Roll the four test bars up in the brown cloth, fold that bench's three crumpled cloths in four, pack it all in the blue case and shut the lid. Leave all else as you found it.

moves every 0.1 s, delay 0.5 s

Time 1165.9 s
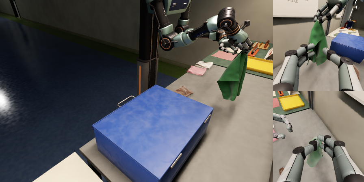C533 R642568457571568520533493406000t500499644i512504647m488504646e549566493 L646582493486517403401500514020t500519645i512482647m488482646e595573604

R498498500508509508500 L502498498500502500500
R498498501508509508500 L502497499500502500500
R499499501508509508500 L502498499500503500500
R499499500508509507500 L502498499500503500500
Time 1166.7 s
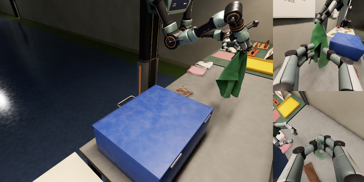C533 R641567457560577522508522403000t500500644i512504647m488504646e555563491 L648581492478517404402500522020t500519645i512482647m488482646e602573602

R498499500506509507500 L502498499500503500500
R498498501506510508500 L502498499
R498498501507510508500 L502497499500502499500
R499498500506510508500 L502497499500503500500
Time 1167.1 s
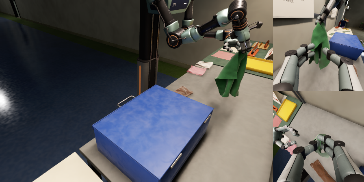C533 R640567457554581523492533406000t500500644i512504647m488504646e558561489 L650580491475517405403500525020t500519645i512482647m488482646e605573600

R498499500506510508500 L503498498500503500500
R499498500506510508500 L503498498500503500500
R498499500506510508500 L502498499
R498499500505510507500 L502498499500502500500
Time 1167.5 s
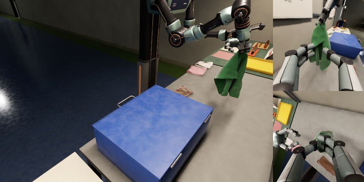C533 R640567457548584524476540411000t500500644i512504647m488504646e561559488 L651580490472518406404500529020t500519645i512482647m488482646e608573599

R498499501503506504500
R498498501501502502500
hold
hold
